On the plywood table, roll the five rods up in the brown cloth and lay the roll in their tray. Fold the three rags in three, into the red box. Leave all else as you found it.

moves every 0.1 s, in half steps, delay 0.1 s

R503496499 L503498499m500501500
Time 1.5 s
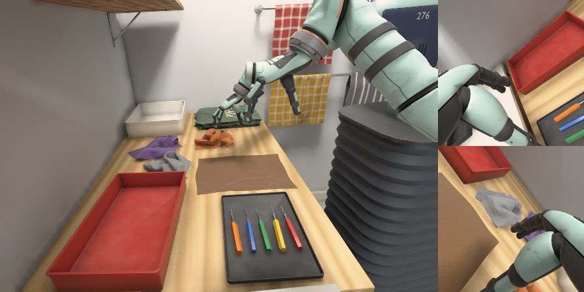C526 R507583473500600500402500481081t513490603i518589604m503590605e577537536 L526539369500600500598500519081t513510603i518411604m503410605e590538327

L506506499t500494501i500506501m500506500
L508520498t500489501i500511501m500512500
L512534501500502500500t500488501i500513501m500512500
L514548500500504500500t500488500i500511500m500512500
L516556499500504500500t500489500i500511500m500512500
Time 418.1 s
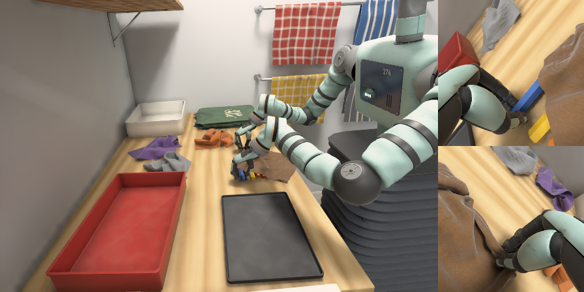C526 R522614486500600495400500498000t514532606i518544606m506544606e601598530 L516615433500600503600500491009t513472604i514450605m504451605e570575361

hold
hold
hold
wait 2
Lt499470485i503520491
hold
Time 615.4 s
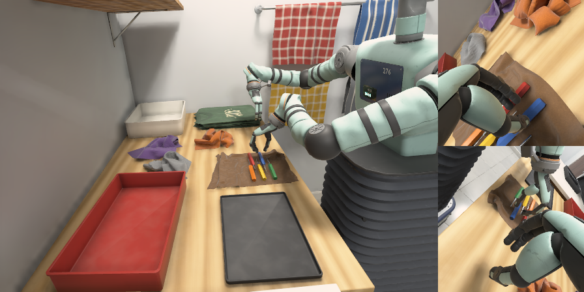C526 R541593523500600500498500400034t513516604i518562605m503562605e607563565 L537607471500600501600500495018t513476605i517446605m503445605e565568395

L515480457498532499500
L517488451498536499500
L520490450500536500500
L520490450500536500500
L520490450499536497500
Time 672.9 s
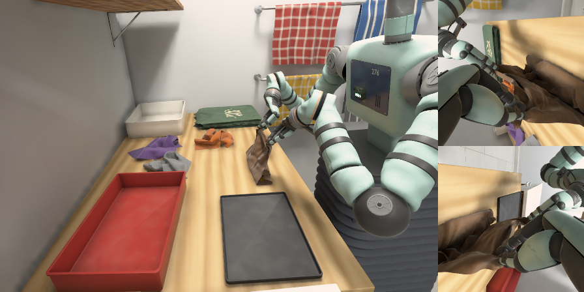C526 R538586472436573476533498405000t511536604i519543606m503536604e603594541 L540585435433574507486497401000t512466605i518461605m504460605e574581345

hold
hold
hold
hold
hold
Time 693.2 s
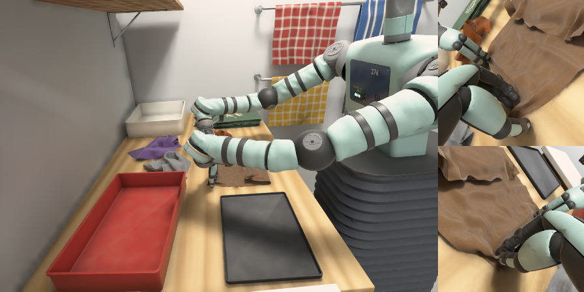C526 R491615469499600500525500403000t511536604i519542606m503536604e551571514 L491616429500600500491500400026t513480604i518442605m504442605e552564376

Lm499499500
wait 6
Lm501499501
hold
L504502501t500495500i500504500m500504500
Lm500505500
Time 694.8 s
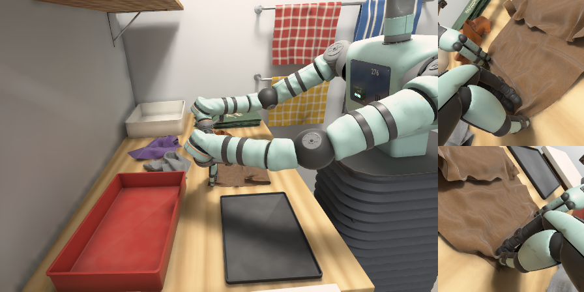C526 R491615469499600500525500403000t511536604i519542606m503536604e551571514 L491616430500600500491499400016t513477605i518448605m503449605e552563377

L504500505i500505500m500505500
L504500505t500494500i500504500m500505500
L504500505t500496500i500505500m500505500
Lt500496500i500504500m500504500
L504502501t500494500i500505500m500505500
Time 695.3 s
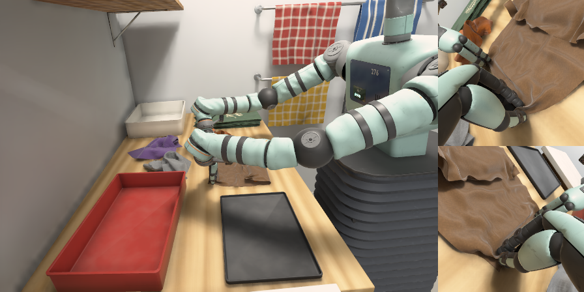C526 R491615469499600500525500403000t511536604i519542606m503536604e551571514 L491616432500600500491500400002t513470605i518455605m503456605e552563378

Lt500493499i500505499m500505500
L504502501t500492499i500505498
Lt501489497i499505498m500503498
L504502498t502479492i498511495m501506496
Lt503470486i497517492m501509494
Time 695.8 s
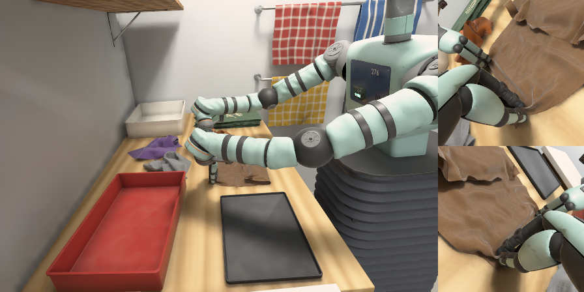C526 R491615469499600500525500403000t511536604i519542606m503536604e551571514 L491616432499600500491500400000t513470606i518458605m503459606e552563378

Lt504469484i498519490m501511494
hold
Li497518491
hold
R503494499 L506500499
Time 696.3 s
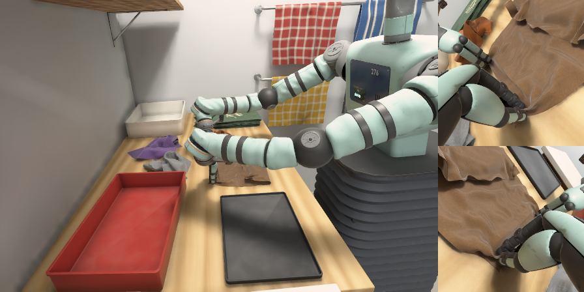C526 R491615469499600500525500403000t511536604i519542606m503536604e551571514 L491616432500600500491500400000t513468605i518459605m504460606e552563378

R503492499 L506496499t503469485
R506490499499500502500 L506492499
R507488500 L507488500501500503500t503469485
R507486500501500503500 L507486500
R508486498 L506484499501500503500
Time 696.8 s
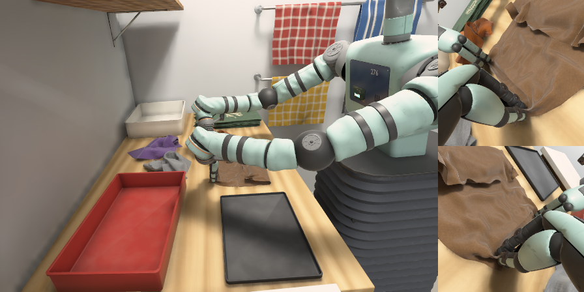C526 R492614469498600500525500403000t511536604i519542606m503536604e552571516 L492615432499600500491500400000t513468605i519459605m504460605e552564377

R507486497499500502500 L507484500501500503500
R506486499 L507486500501500503500
R506486499499500502500 L506486499501500503500
R506488499499500504500 L506486499501500503500
R506486499499500504500 L506484499502500504500
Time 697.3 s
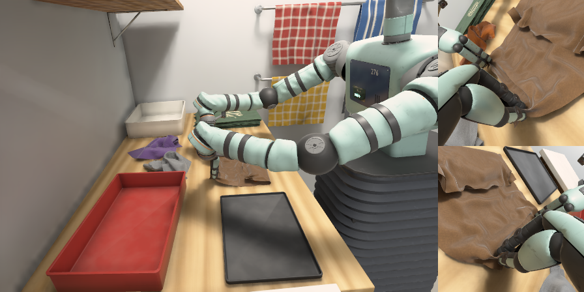C526 R493611469496600499525500403000t511536604i519542606m503536604e553571518 L493611432496600500491499400000t513468605i519459605m504460605e553564374

R506486502498500503500 L506484499502500504500
R506488502498500503500 L506486499501500503500
R506486499498498503500 L507486497501500503500
R504486498498500503500 L507486497499500504500
R506486499499500504500 L506486499501500506500
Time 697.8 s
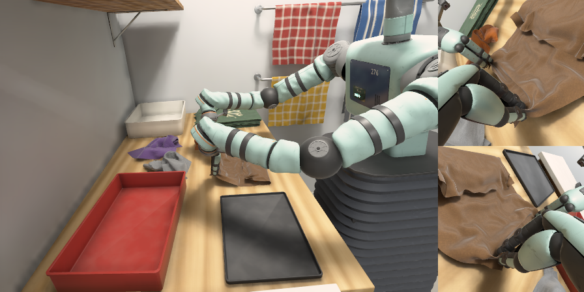C526 R493608469492600497526500403000t511536604i519542606m503536604e554572520 L493608432492600500491500400000t513468605i519459605m504460605e553565370

R504488501 L506488499
R504490501499500502500 L504490498
L503492499
hold
hold
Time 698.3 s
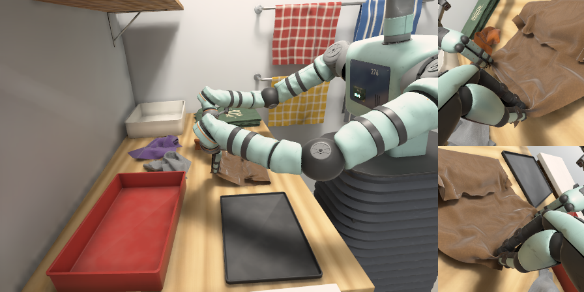C526 R494606470490599497526500403000t511536604i519542606m503536604e555572522 L494606432491600501491500400000t513468605i519459605m504460605e554565368

hold
hold
hold
hold
hold
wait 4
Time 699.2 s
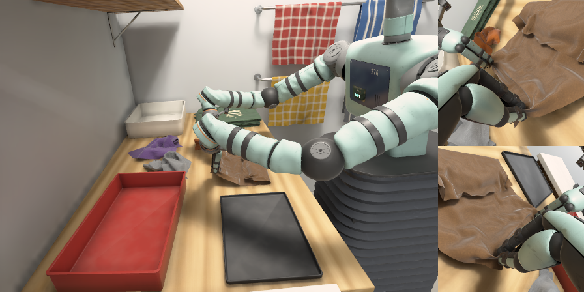C526 R494606469490599497526499403000t511536604i519542606m503536604e555572522 L494606432491600501491500400000t513468605i519459605m504460605e554565369

hold
hold
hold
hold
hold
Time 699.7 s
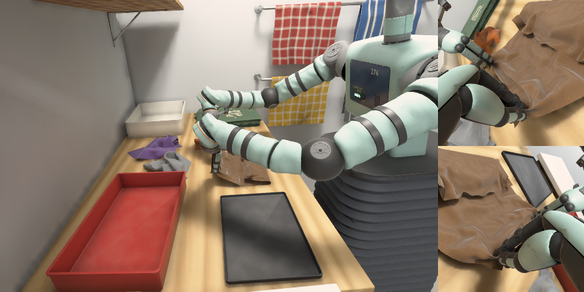C526 R494606469490599497526499403000t511536604i519542606m503536604e555572522 L494606432491600501491500400000t513468605i519459605m504460605e554565369

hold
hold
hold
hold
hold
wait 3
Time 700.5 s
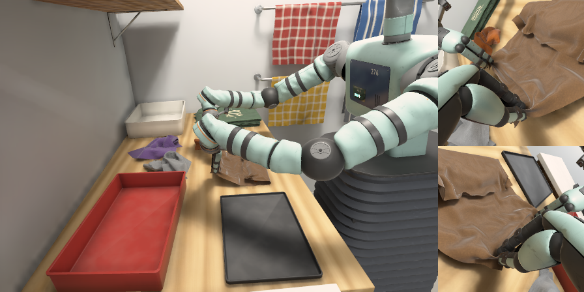C526 R494606469490599497526499403000t511536604i519542606m503536604e555572522 L494606432491600501491500400000t513468605i519459605m504460605e554565369

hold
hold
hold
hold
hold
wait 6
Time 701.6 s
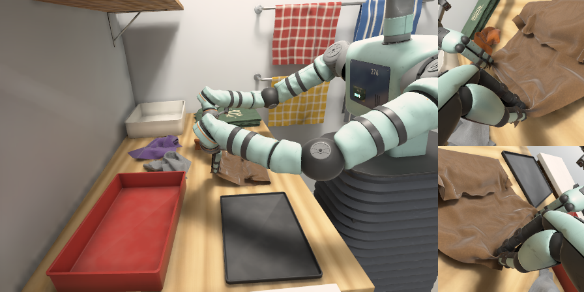C526 R494606469490599497526499403000t511536604i519542606m503536604e555572522 L494606432491600501491500400000t513468605i519459605m504460605e554565369

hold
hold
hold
R504494498 L504494498501500503500
R504492498499500502500 L506492499
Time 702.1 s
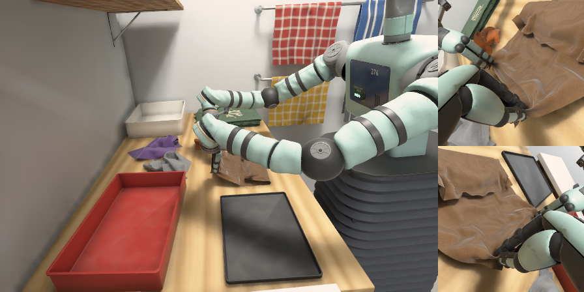C526 R494606469490599497526499403000t511536604i519542606m503536604e555572522 L494606432490600501491500400000t513468605i519459605m504460605e554565369

R506488499499500504500 L507488500501500503500
R507486500 L508486498501500503500t503469485
R507488500499500502500 L508486498499502504500
R506488499498500503500 L507486497
R506486499499500504500 L507486497501500503500i497518490
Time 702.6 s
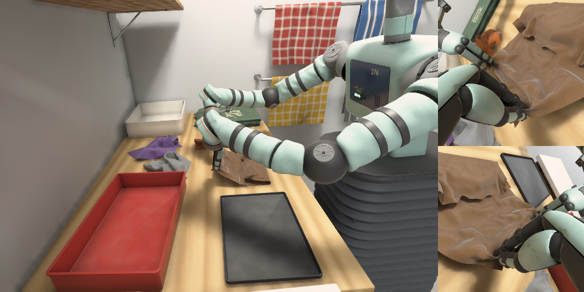C526 R495604469488599496526499403000t511536604i519542606m503536604e556572523 L495603432487599501490500400000t513467605i519459605m504460606e554565366

R507486500499500504500 L507486500502500504500
R508486498 L507486500502500504500
R508486498499500502500 L508486498499500504500
R507488500498500503500 L508486498499500504500
R507488500498500503500 L508484498
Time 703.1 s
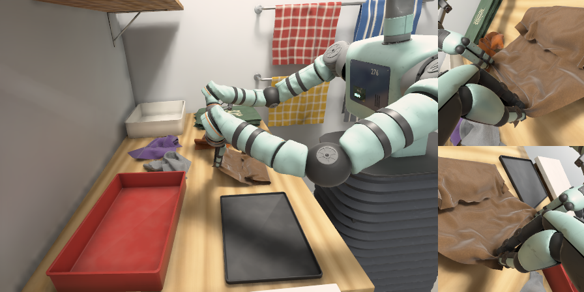C526 R496601469485599495526499403000t511536604i519542606m503536604e557572525 L496600432483599501491500400000t513467605i518458605m504460606e555566364

R507486500498500503500 L508484498501500503500
R508486498499500504500 L508486498501500503500
R508486498 L508486498501502503500
R507486500498498503500 L508486498501502506500
R507486500498498503500 L509486501501500506500
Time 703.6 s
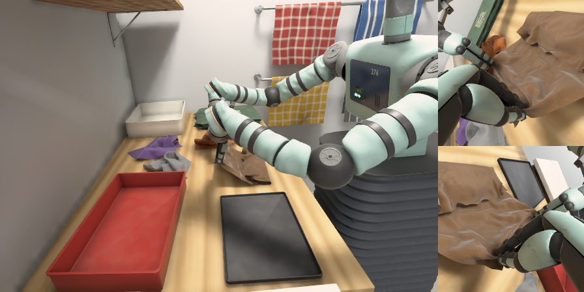C526 R498598469481598494526499403000t511536604i519542606m503536604e558573528 L498597432480598502490500401000t513467605i518458605m504460606e555565361

R510486500499500504500 L509486501
R510486500 L508486498501500503500
R507488500498500503500 L508486498
R506488499 L507490500501500503500
R506490499 L506492499501500503500
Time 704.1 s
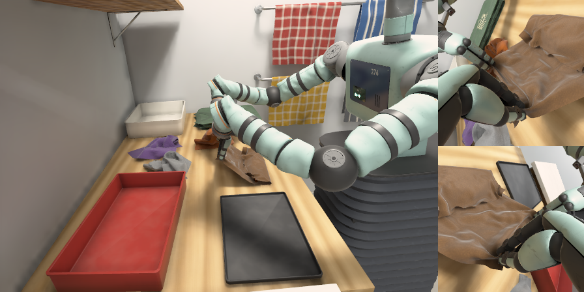C526 R499595470478597492526498404000t511536604i519542606m503536604e560573530 L500594432477597502490500400000t513467605i518458605m504460606e556565359

hold
hold
hold
hold
hold
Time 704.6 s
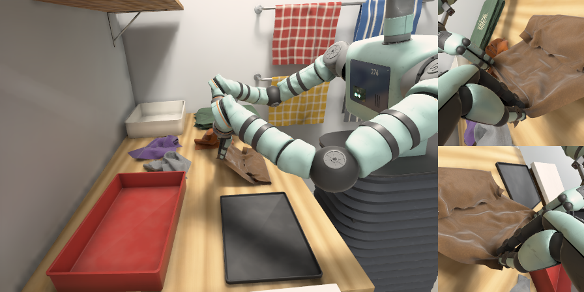C526 R499594469478597492526498404000t511536604i519542606m503536604e560573530 L500593432476597502490500400000t513467605i518458605m504460606e556565359

hold
L500498500
hold
L503496499
hold
R503496499501500503500
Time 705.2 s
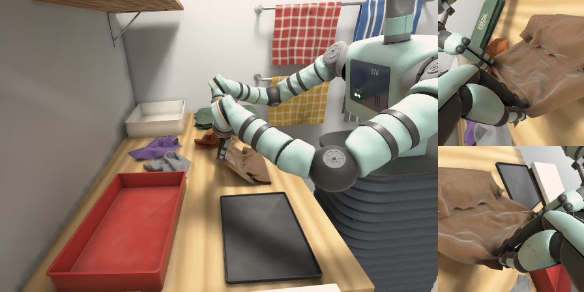C526 R499594469478597492526498404000t511536604i519542606m503536604e560573530 L500594432476597502490500400000t513467605i518458605m504460606e556565359

hold
R501498498500500500500
R501498498
hold
hold
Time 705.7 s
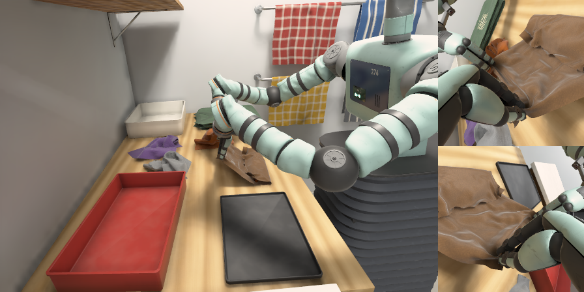C526 R499594469477597492527498404000t511536604i519542606m503536604e560573530 L500594432476597502490500400000t513467605i518458605m504460606e556565359

hold
hold
hold
hold
hold
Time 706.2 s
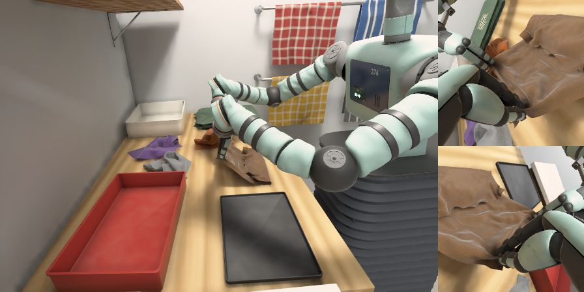C526 R499594469477597492527498404000t511536604i519542606m503536604e560573530 L500594432476597502490500400000t513467605i518458605m504460606e556565359

hold
hold
hold
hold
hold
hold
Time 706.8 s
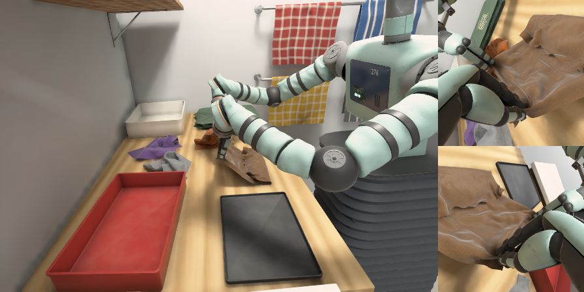C526 R499594469477597492527498404000t511536604i519542606m503536604e560573530 L500594432476597502490500400000t513467605i518458605m504460606e556565359

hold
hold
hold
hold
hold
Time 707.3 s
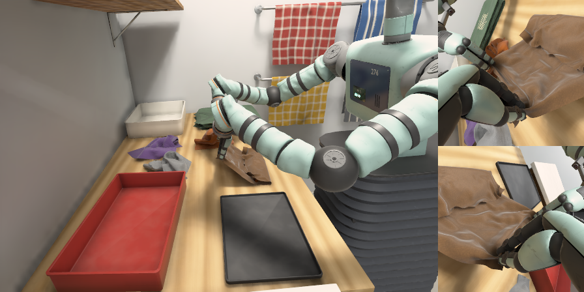C526 R499594469477597492527498404000t511536604i519542606m503536604e560573530 L500594432476597502490500400000t513467605i518458605m504460606e556565359

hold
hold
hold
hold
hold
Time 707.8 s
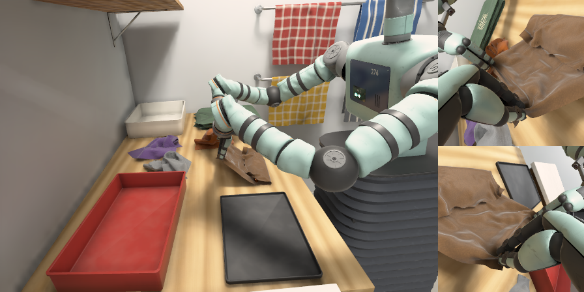C526 R499594469477597492527498404000t511536604i519542606m503536604e560573530 L500594432476597502490500400000t513467605i518458605m504460606e556565359

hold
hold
R503496499
R503494499 L503494499
R503494499
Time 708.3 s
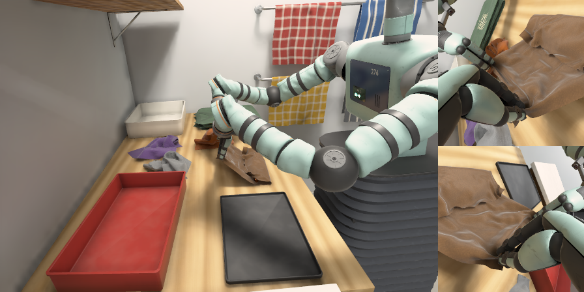C526 R499594469477597492527498404000t511536604i519542606m503536604e560573530 L500594432476597502490500400000t513467605i518458605m504460606e556565359

R503494499 L504494498
R503492499 L504492498
R503492499 L504492498
R503494499 L503492499
R504492498 L503492499
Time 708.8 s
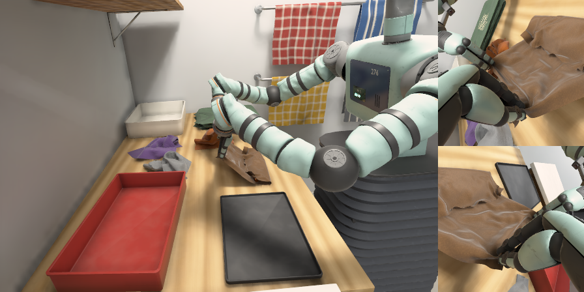C526 R500593470477597492527498404000t511536604i519542606m503536604e560572530 L500592432476597502490500400000t513467605i518458605m504460606e556565358

hold
R503494499 L504494498
R504494501 L504492498
R503494499
hold
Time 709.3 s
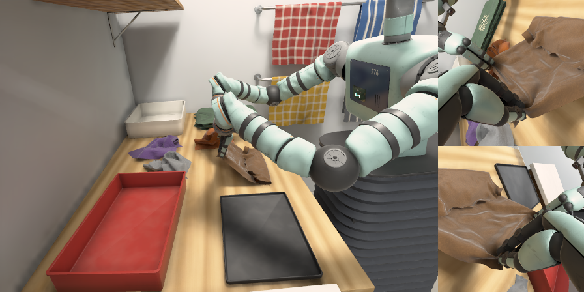C526 R500593470477597492527498404000t511536604i519542606m503536604e560572531 L500591432476597502490500400000t513467605i518458605m504460606e556564358

R503496499
hold
hold
hold
hold
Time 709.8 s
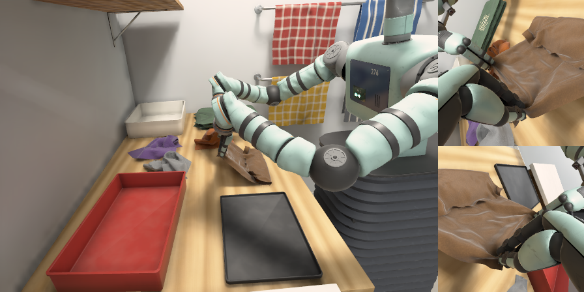C526 R500592470477597492527498404000t511536604i519542606m503536604e560572531 L500591432476597502490500400000t513467605i518458605m504460606e556564358

L503496499
hold
hold
hold
hold
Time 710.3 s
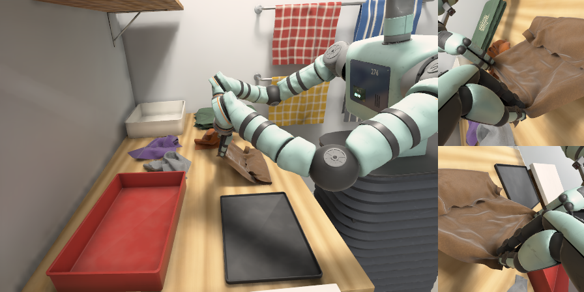C526 R500592470477597492527498404000t511536604i519542606m503536604e560572531 L500591432476597502490500400000t513467605i518458605m504460606e556564358

hold
hold
hold
hold
hold
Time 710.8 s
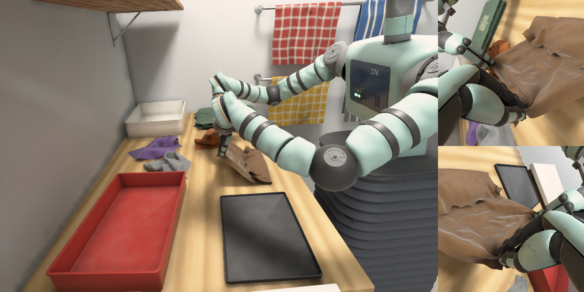C526 R500592470477597492527498404000t511536604i519542606m503536604e560572531 L500591432476597502490500400000t513467605i518458605m504460606e556564358

L503496499
R503494499
L503494499
R501492498 L503492499
R501492498 L503492499
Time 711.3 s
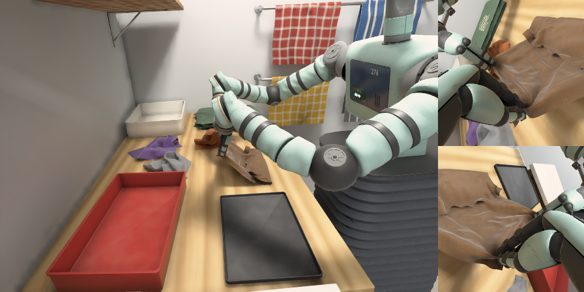C526 R500592470477597492527498404000t511536604i519542606m503536604e560572531 L500591432476597502490500400000t513467605i518458605m504460606e555564358

R503492499 L503492499502500501500
R503492499502500501500
L503494499
R503494499 L503492499
R503492499 L503492499
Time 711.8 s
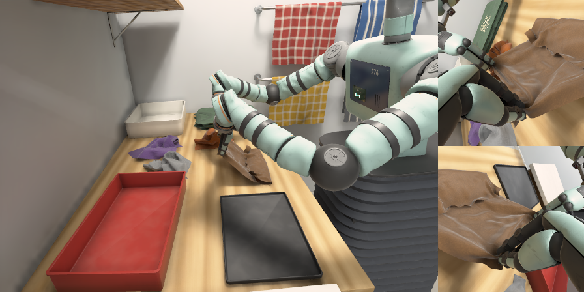C526 R500591470477597493527499404000t511536604i519542606m503536604e559571531 L501590433476597503490501400000t513467605i518458605m504460606e555564358

R503492499 L501492498
R503494499
R503494499 L504494498
hold
L503496499
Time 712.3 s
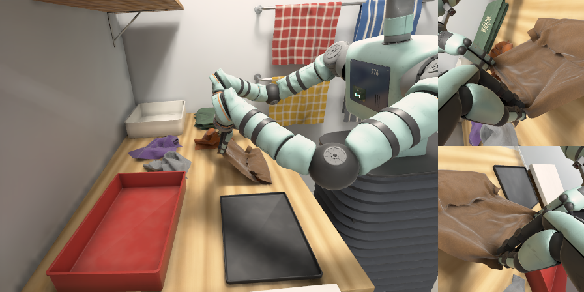C526 R500590470477597493527499404000t511536604i519542606m503536604e559570532 L501589433476597503490501400000t513467605i518458605m504460606e555563358

hold
hold
hold
hold
hold
R504494498
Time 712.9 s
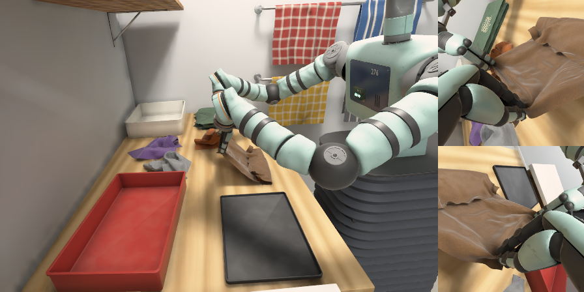C526 R500590470477597493527499404000t511536604i519542606m503536604e559570532 L501589433476597503490501400000t513467605i518458605m504460606e555563358

L501494498500498500500
R503494499500502500500
R503494499 L504494498
R503494499 L504492498
R501492498 L503492499
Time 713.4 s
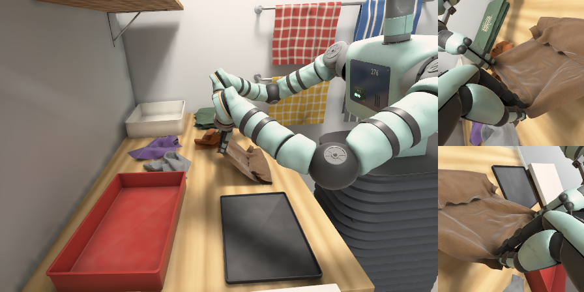C526 R500589470477597493526499403000t511536604i519542606m503536604e559570532 L501588432476597503491500400000t513467605i518458605m504460606e555563357

R502492497 L503492499
R504494498 L503492499
R503492499 L503492499
R503492499
R503494499498500499500 L504492498
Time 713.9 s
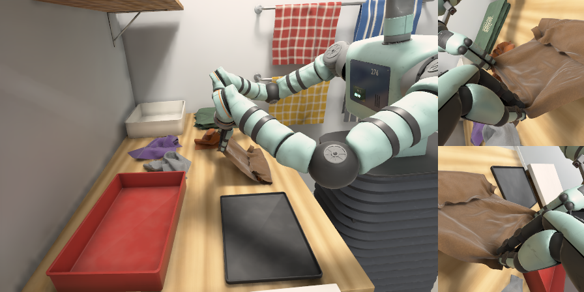C526 R500588469477597493526499403000t511536604i519542606m503536604e559569532 L501587433476597503491500400000t513467605i518458605m504460606e555562357

R503494499 L504492498498500499500
R503494499 L501494498
R503494499
L503496499
hold
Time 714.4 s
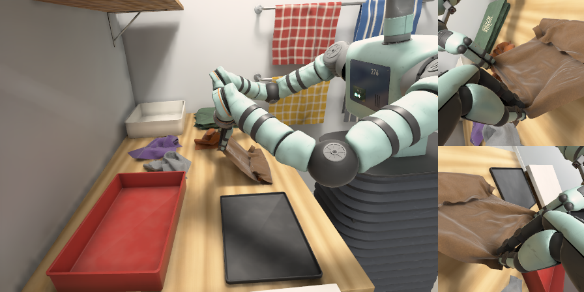C526 R501587470477597492526498403000t511536604i519542606m503536604e559569532 L501586432477597502491500400000t513467605i518458605m504460606e554561357

hold
hold
L503496499
L503494499
R503494499 L503492499
hold
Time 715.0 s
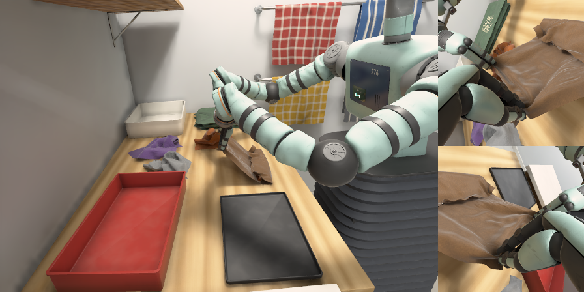C526 R501587470477597492526498403000t511536604i519542606m503536604e559569532 L501586432477597502491500400000t513467605i518458605m504460606e554561357

R501494498 L501492498
R501492498 L501492498
L504494498
R503494499 L504494498
R503494499 L501492498
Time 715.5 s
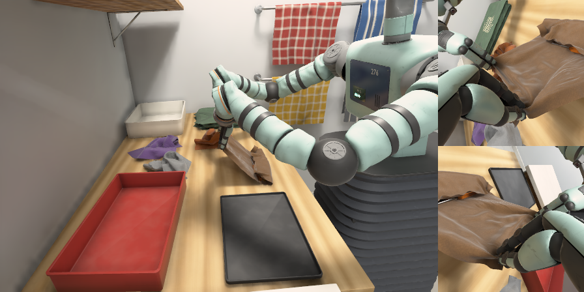C526 R501586469477597492526498403000t511536604i519542606m503536604e558568532 L501585432477597502491500400000t513467605i518458605m504460606e554560357

R503494499502498501500 L501492498
R501494498 L503492499
R501494498500500500500 L503492499502502501500
R503494499 L503492499
R503494499 L503492499500500500500
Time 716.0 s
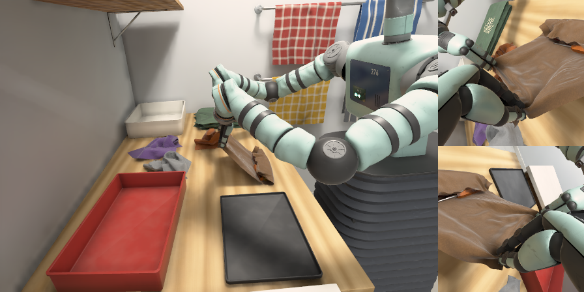C526 R500586470477597492527499404000t511536604i519542606m503536604e558568532 L501583432476597502490500400000t513467605i518458605m504460606e554560357

R503494499 L501492498
R503494499 L501494498
R501494498 L503494499
L503494499
hold
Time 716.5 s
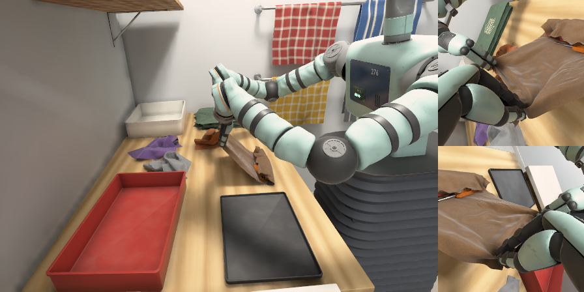C526 R500585470477597492526499404000t511536604i519542606m503536604e558567532 L501582432477597502490500400000t513467605i518458605m504460606e554559357

R503496499
hold
hold
R507494500499500502500 L508494498502500501500
R514490500 L514490500
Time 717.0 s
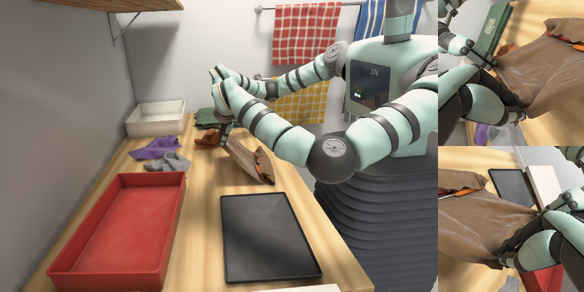C526 R501585470477597492526498404000t511536604i519542606m503536604e558567533 L501582432476597503490500400000t513467605i518458605m504460606e553559357

R520488499496498502500 L520488499503502502500
R523486502494498501500 L526486498505502503500
R523486502496498502500e511510505 L527486499
R524486500496498502500 L527486499502502504500
R524486500 L526488498502502504500
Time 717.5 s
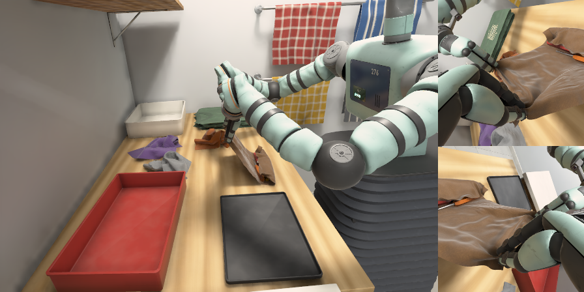C526 R506582470475596488528495404000t511536604i519542606m503536604e561569535 L507579433474596506489503401000t513467605i518458605m504460606e555560354

R526488501497500501500 L524488500503500502500
R526486501494498501500 L526488501504500501500
R523486502494498501500 L527488499504502501500
R523488502496500502500 L527488499503502502500
R526488501 L527488499503502502500
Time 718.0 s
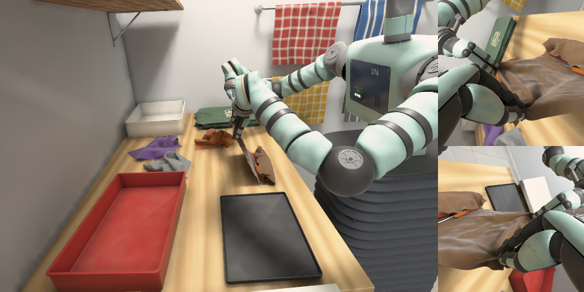C526 R512579470474595484529492405000t511536604i519542606m503536604e564570539 L513577433472595509488506401000t513467605i518458605m504460606e557561350

R526488501497498501500 L527490499503502502500
R526490501496498502500 L527492499
R527492499496498502500 L527492499503500502500
R527492499497498501500 L529492501503502502500
R526492501497498501500 L529492501503502502500
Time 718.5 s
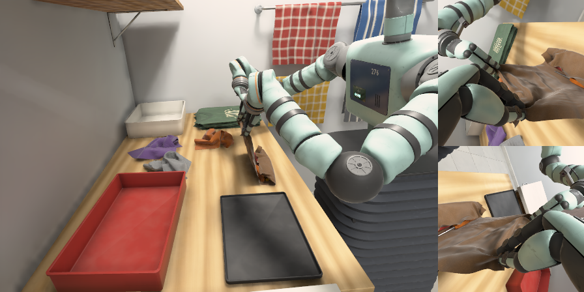C526 R519577471472594481530490405000t511536604i519542606m503536604e569571543 L521575433469594512487508401000t513467605i518458605m504460605e559562346

R526494501496498502500 L527494499
R526494501496500502500 L527496499502502501500
R528496502497500501500e517514504 L529496501503502502500
R528498502497498501500 L529496501
R527498499497498501500 L527498499503500502500
